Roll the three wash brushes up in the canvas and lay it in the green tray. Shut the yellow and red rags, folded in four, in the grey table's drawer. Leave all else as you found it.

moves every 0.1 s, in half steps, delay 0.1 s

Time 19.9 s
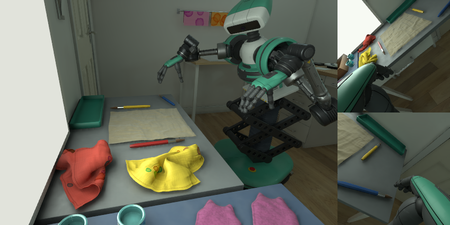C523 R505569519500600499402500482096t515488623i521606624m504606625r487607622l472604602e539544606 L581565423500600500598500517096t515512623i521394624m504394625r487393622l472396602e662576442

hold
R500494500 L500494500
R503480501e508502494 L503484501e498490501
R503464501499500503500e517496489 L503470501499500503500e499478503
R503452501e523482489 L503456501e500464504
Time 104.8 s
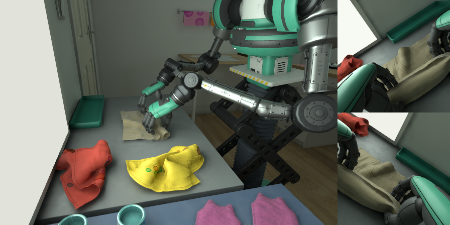C523 R483587452501598481405495468032t515524624i521571625m504571625r488565622l472567610e555548539 L492586417492598517599505515034t515480624i521431625m504431625r487435622l472435609e593550370

Ri500492499m500496499r500499500
hold
Rl500499500
Rt500506499i500494499m500497500
hold
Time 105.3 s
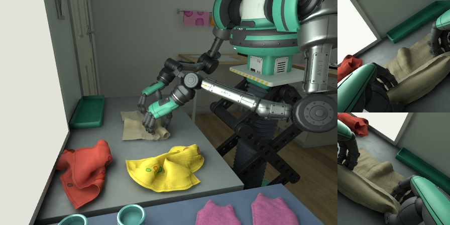C523 R483587452501598481405494468032t515524624i521571626m504570625r488564622l472566610e555548540 L492586417492598517599505515034t515480624i521431625m504431625r487435622l472435609e593550370

hold
Lt501489498i500505499
Lt501488498i500506499
Lt501487498m500504499
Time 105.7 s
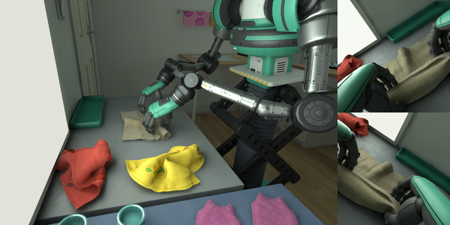C523 R483587452501598481405494468032t515523624i521570625m504570625r488564622l472566610e555548540 L492586417492598517599505515033t515479624i521431625m504431625r487436622l472435609e593550370

hold
Li500507499
Lr500502500
hold
Lt500488498m500504500
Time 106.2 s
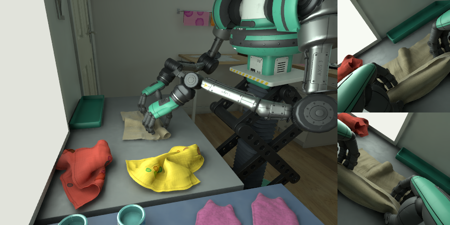C523 R483587452501598481405494468032t515523624i521570625m504570625r488564622l472566610e555548540 L492586417492598517599505515032t516478624i521431625m504431625r487436622l472435609e593550370

Rt500508498
Rt501509498i500493499m500496499
Rt500507499i500494499m500497499 Li500507499m500505499l501501500
hold
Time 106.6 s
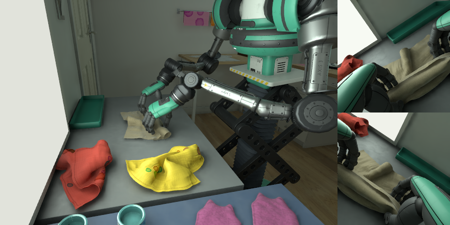C523 R483587452501598481405494468032t515523624i521570626m504570625r488564622l472566610e555548540 L492586417492598517599505515031t515477624i521431625m504431625r487436622l472435609e593550370

Lr500502500
Lt500488497
hold
hold
